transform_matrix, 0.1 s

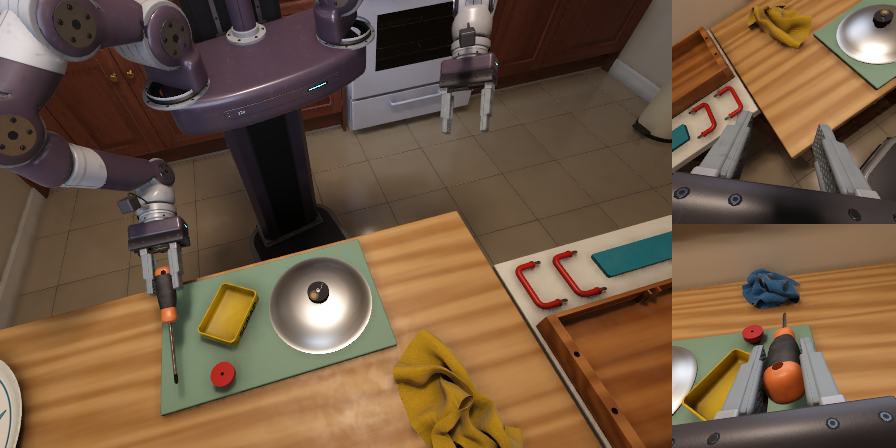R 351 -355 121, 93 -22 -30, -21 -97 6, 33. L 384 268 236, 62 -41 -67, -75 -57 -35, 60. Base. Camera 768 -190 693, -54 24 -81, 47 88 -5
right matrix: 0.310 -0.215 0.926 0.351 -0.007 -0.975 -0.224 -0.355 0.951 0.063 -0.304 0.121; gripper: 0.033
left matrix: 0.238 -0.746 0.622 0.384 -0.717 -0.567 -0.406 0.268 0.656 -0.350 -0.669 0.236; gripper: 0.060
base: 0.000 0.000 0.000

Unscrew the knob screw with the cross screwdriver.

right matrix: 0.463 -0.164 0.871 0.363 0.049 -0.977 -0.209 -0.324 0.885 0.139 -0.444 0.171; gripper: 0.000
left matrix: 0.212 -0.765 0.609 0.403 -0.688 -0.559 -0.463 0.211 0.695 -0.321 -0.644 0.217
